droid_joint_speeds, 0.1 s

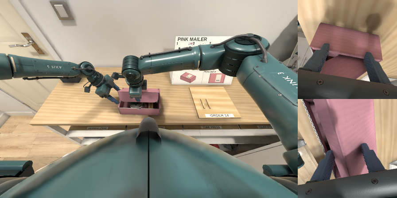R joints 89 5 -102 91 73 -78 1, 454 51 954, 27 -2 -96, 96 -3 27, 54. L joints 95 43 -127 88 -48 42 -75, 483 172 898, -2 -51 -86, 100 -4 1, 69. Torso joints 454. Base. Head 0 53. Camera 101 0 1374, 61 0 -79, 0 -100 0

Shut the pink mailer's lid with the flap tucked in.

[-0.12, 0.00, -0.15, 0.19, -0.33, 0.08, 0.32, 0.56, 0.00, 0.00, 0.00, 0.01, 0.00, 0.00, 0.00, 0.37, 0.000, 0.000, 0.000, 0.00, 0.00, 0.00]
